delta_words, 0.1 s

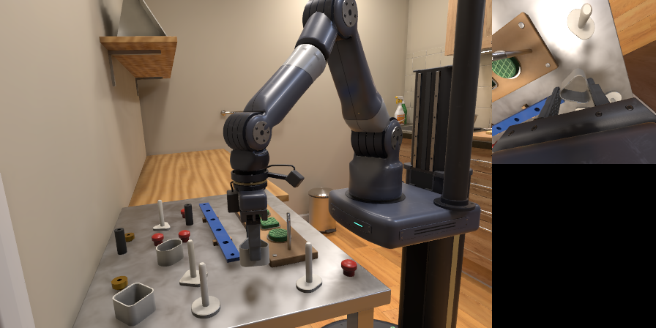R -1 276 544, 0 100 0, 8 0 -100, 52. Base. Camera 342, -1 20 98, 100 6 0

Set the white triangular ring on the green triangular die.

R up 3 away 56 cw 3 close 10 B500500500
